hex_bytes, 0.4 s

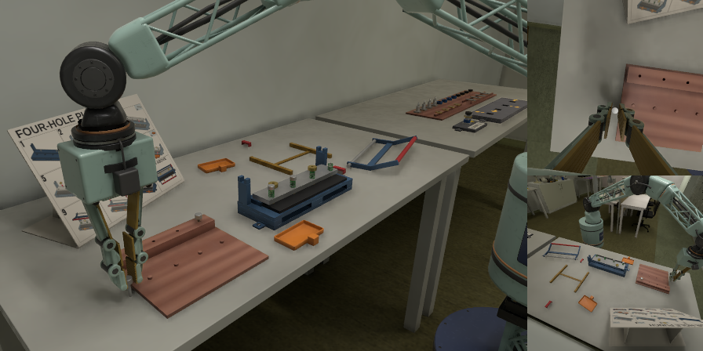R -240 433 600, 0 100 0, 70 0 71, 15. Base. Camera 486, 0 39 92, 100 0 0

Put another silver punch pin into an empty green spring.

80180773F800800800EF9800800800
